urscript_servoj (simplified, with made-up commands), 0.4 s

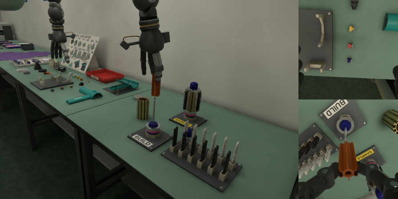R joints 103 56 -119 132 -74 -18 104, 419 -278 233, 18 -8 -98, 50 87 1, 14, tips 0 -18 144, 23 78 145, 0 14 146, -23 78 145. L joints -48 120 10 115 -44 2 -139, 402 437 182, 0 0 -100, 0 -100 0, 126, tips 0 76 145, 23 -74 147, 0 -74 147, -23 -74 147. Torso joints 832. Base. Camera -48 -697 404, 67 64 -38, 70 -71 4
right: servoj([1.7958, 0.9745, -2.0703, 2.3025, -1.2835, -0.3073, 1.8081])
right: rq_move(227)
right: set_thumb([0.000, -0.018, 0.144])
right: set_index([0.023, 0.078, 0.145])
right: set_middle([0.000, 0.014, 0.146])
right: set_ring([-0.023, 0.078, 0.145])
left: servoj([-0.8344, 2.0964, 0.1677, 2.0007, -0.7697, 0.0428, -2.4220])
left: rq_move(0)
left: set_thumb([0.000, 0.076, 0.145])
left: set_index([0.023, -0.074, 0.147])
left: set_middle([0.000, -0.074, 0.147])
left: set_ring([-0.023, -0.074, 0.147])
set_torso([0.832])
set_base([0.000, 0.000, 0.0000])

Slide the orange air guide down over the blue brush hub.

right: servoj([1.7700, 0.9822, -2.0786, 2.3007, -1.2623, -0.3401, 1.7963])
right: rq_move(255)
right: set_thumb([0.000, -0.011, 0.142])
right: set_middle([0.000, 0.003, 0.142])
set_base([0.000, 0.000, 0.0001])
